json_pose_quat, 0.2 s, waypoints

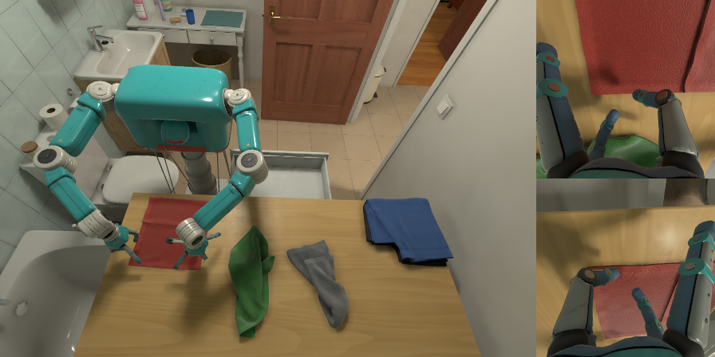R 541 -126 896, -7 7 -99, -68 72 10, 30, tips 0 -22 123, 97 0 108, 0 22 123, -92 0 112. L 556 144 898, -7 -7 -100, -72 -69 10, 31, tips 0 22 123, 96 0 108, 0 -22 123, -94 0 110. Base. Camera 883 376 1881, -57 2 -82, -3 100 4
{"right": {"position": [0.541, -0.126, 0.896], "rotation": [0.019, 0.368, -0.928, -0.047], "gripper": 0.030, "thumb": [0.000, -0.022, 0.123], "index": [0.097, 0.000, 0.108], "middle": [0.000, 0.022, 0.123], "ring": [-0.092, 0.000, 0.112]}, "left": {"position": [0.556, 0.144, 0.898], "rotation": [0.044, 0.919, -0.390, -0.019], "gripper": 0.031, "thumb": [0.000, 0.022, 0.123], "index": [0.096, 0.000, 0.108], "middle": [0.000, -0.022, 0.123], "ring": [-0.094, 0.000, 0.110]}, "base": [0.000, 0.000, 0.000]}

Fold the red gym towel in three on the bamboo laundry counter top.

{"right": {"position": [0.565, -0.127, 0.889], "rotation": [0.017, 0.364, -0.930, -0.042], "index": [0.096, 0.000, 0.109], "middle": [0.000, 0.023, 0.123], "ring": [-0.095, 0.000, 0.109]}, "left": {"position": [0.580, 0.143, 0.891], "rotation": [0.037, 0.918, -0.395, -0.014], "ring": [-0.097, 0.000, 0.108]}}
